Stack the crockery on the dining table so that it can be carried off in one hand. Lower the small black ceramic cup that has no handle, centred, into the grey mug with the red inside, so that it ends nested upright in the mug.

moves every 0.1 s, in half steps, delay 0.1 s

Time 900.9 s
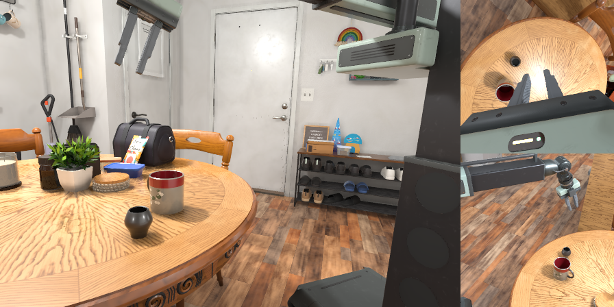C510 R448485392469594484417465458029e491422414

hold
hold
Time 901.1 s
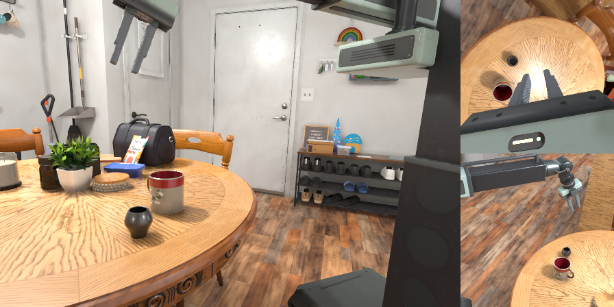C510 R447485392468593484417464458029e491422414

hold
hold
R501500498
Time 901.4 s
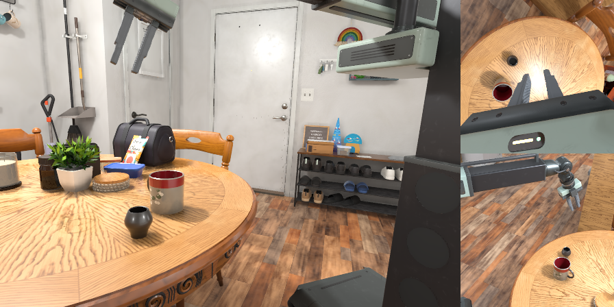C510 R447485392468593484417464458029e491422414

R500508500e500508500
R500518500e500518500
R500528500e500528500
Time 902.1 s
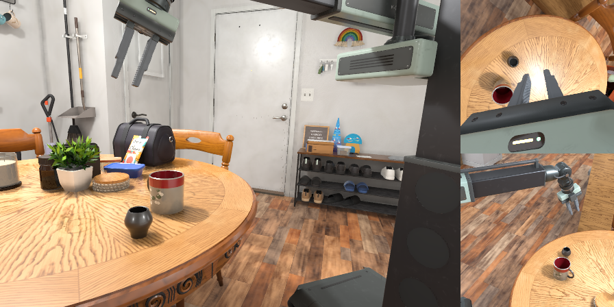C510 R447494392468593484417464458029e491433414

R500556500e494544498
R500556500e496546499
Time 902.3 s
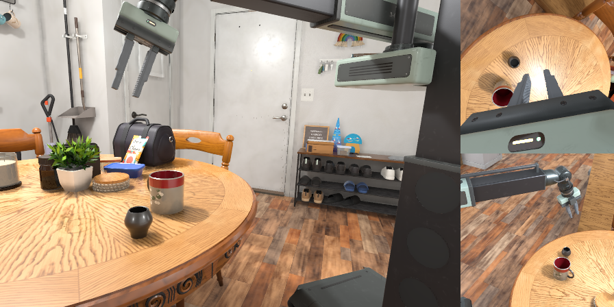C510 R447500392469594484416465457029e491437413

R500556500e498544499
R500554500e498544499
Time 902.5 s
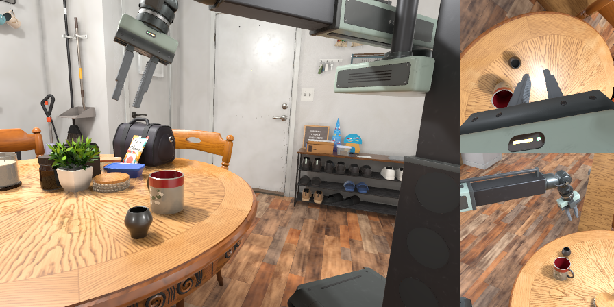C510 R447505392469594485416466457029e490442413

R500556500e500546500
R500554500e500544500
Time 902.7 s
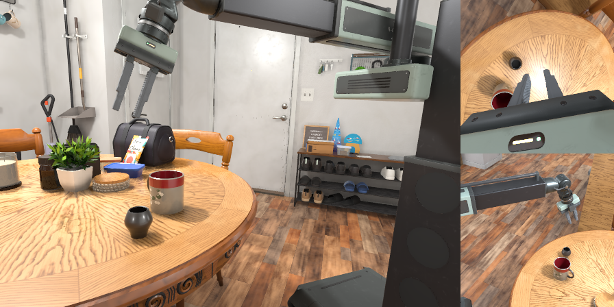C510 R447510392469594485416466457029e490447413

R500554500e500544500
R502554501e500546500
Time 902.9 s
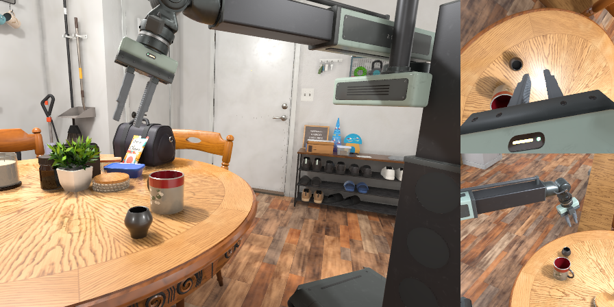C510 R447514392469594485416466457029e491453413

R502554501e500544500
R500554500e497544500
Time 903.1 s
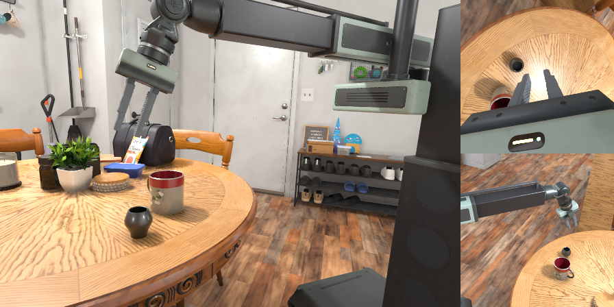C510 R448520392469594484416465457029e491458413

R500554500e497544500
R500556500e497546500
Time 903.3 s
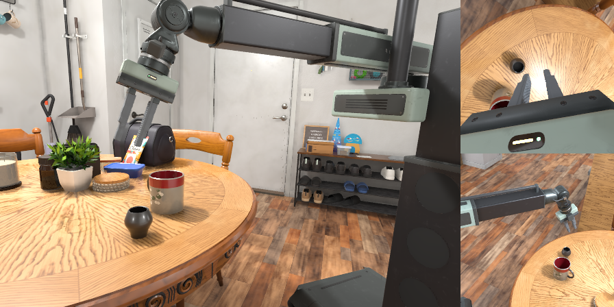C510 R447524392469594484416465457029e491463413

R500554500e497544500
R500556500e497546500
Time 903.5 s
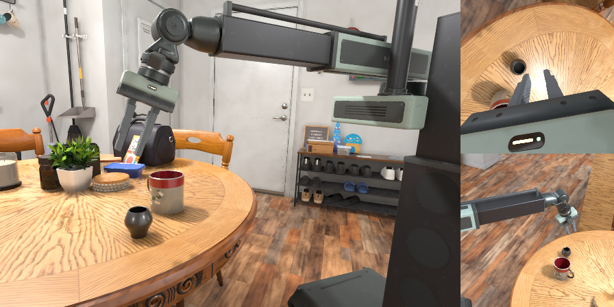C510 R447530392469594484416466457029e491467413

R500556500e498544499
R500554500e500544500
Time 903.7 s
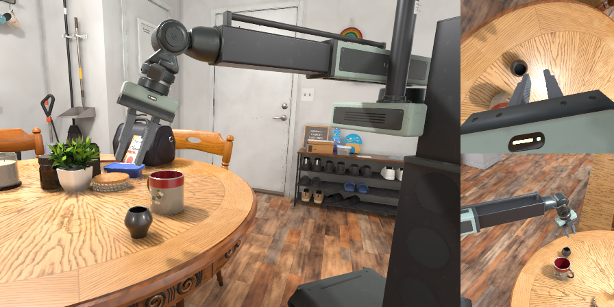C510 R448534392469594485416466457029e490472413

R500554500e500544500
R500554500e500546500
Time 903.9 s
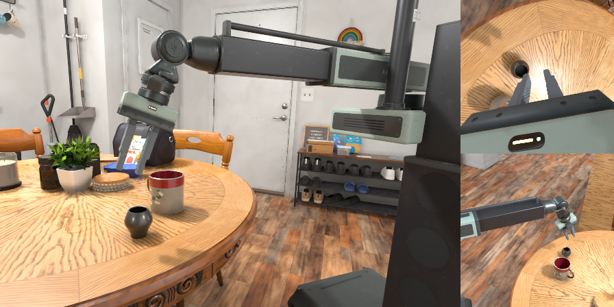C510 R447539392469594485416466457029e491477413

R500554500e500544500
R500550500e502544501
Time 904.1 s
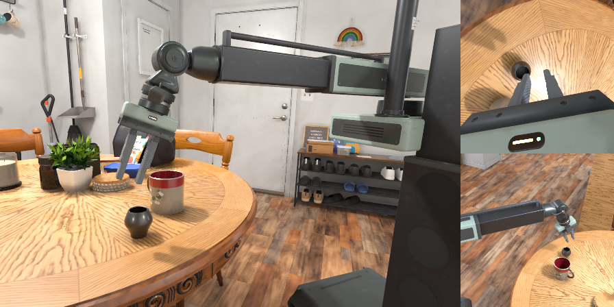C510 R447544392469594484416465457029e491482413

R500544500e505546504
R500534500e506536505
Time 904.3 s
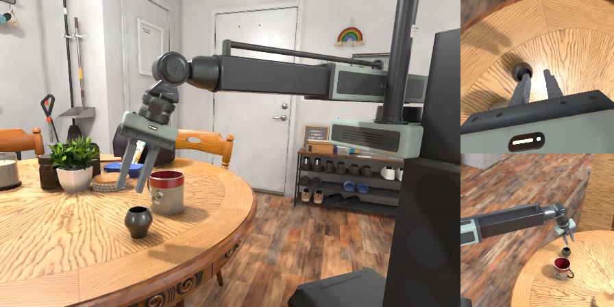C510 R447549392469594484417465457029e491487413

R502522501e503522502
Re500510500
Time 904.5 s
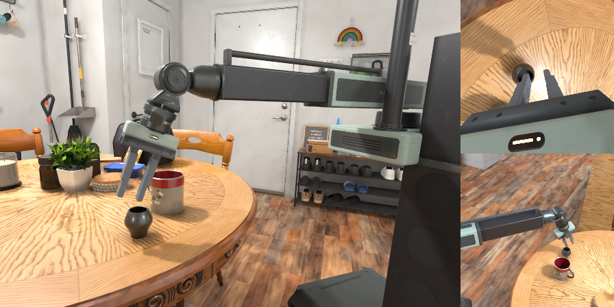C510 R447552392468593484417464458029e492490414

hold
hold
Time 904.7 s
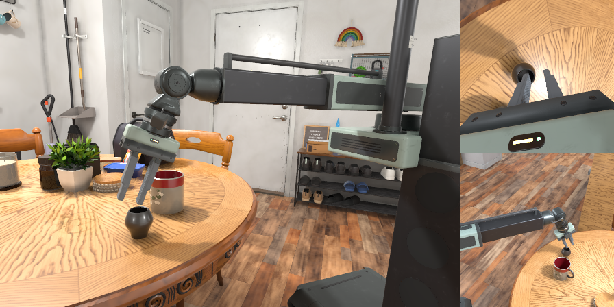C510 R448553392468593484417464458029e492490414

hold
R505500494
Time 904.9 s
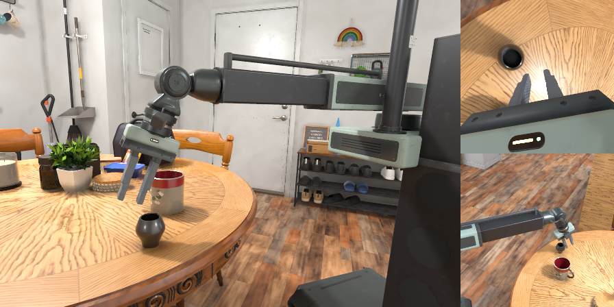C510 R448553392468593484417464458029e492490414

R530500465
R554500441
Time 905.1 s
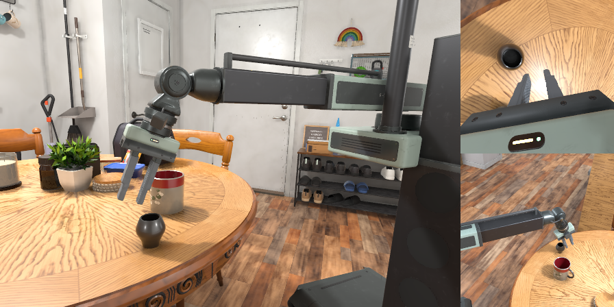C510 R450553389468593484417464458029e494490411

R544500454
R516500482
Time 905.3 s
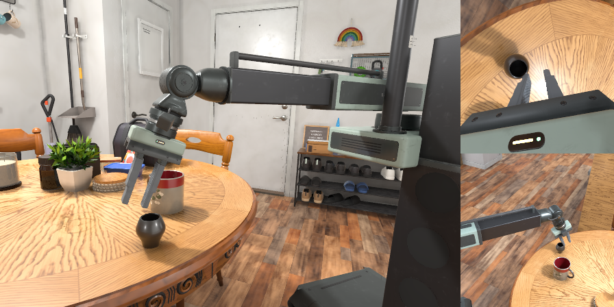C510 R455553384468593484417464457029e499490406

hold
R500500500
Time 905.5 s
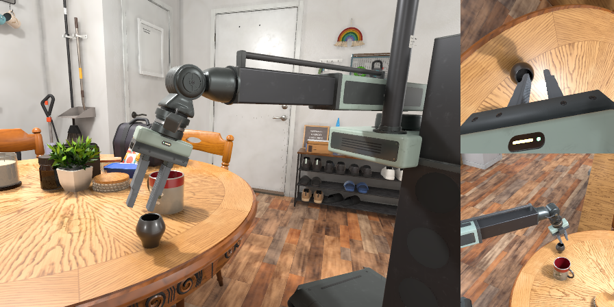C510 R456553383468593484417464458029e499490406

hold
R500510500e500512503
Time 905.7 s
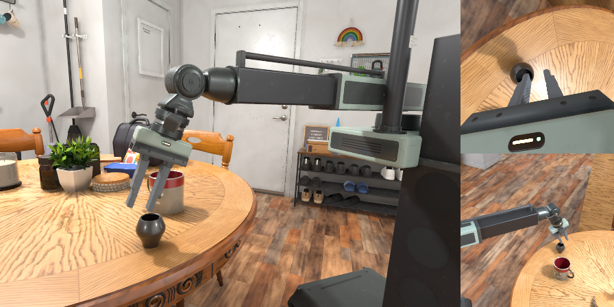C510 R456553383468593484417464458029e499490406

R500526500e500526503
R500540500e499540502
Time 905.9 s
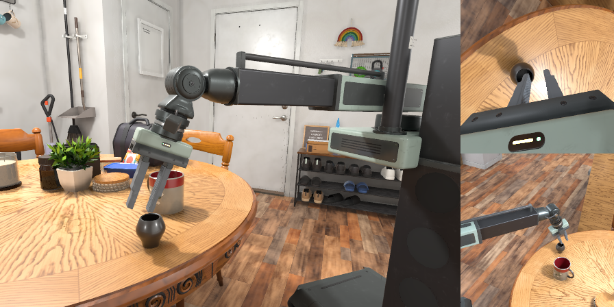C510 R456557383468593484417464458029e499493406

R499540502e500540503
R500530500e502530501
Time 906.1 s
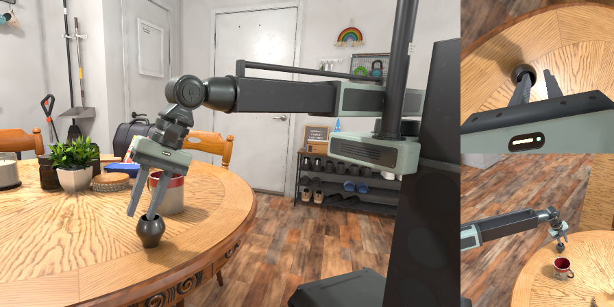C510 R456561383468593484417464458029e499497406

hold
hold
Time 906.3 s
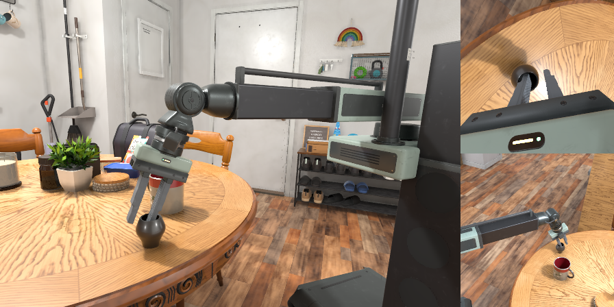C510 R456562383468593484417464458029e499499406

hold
hold
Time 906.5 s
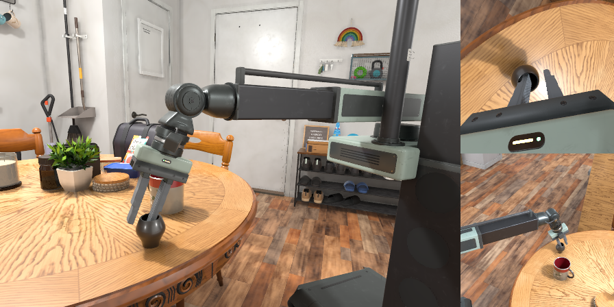C510 R456562383468593484417464458029e499499406

R500500500500502500471
hold
